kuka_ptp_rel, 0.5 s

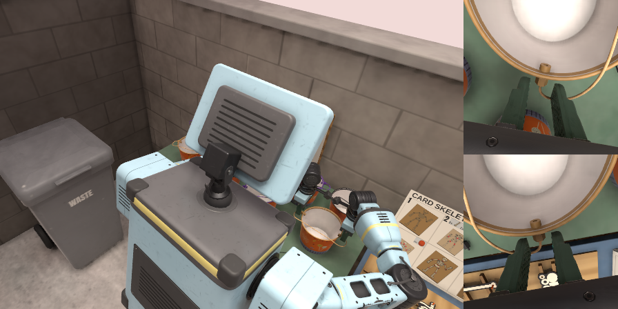R joints 85 40 -76 86 74 -91 -48, 531 -253 133, 0 -2 -100, 100 3 0, 25. L joints 92 -4 -86 57 78 -87 -28, 525 -53 132, -1 -1 -100, -100 -3 1, 25. Torso joints 490. Base. Camera -296 -308 1081, 60 48 -64, 65 -76 5

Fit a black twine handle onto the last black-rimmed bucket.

R: PTP_REL {A1 2.33, A2 1.08, A3 3.68, A4 2.40, A5 2.05, A6 -5.89, A7 20.56}
L: PTP_REL {A1 3.36, A2 0.92, A3 2.62, A4 3.44, A5 1.59, A6 -4.52, A7 21.30}
SET_torso({t1 0.9})
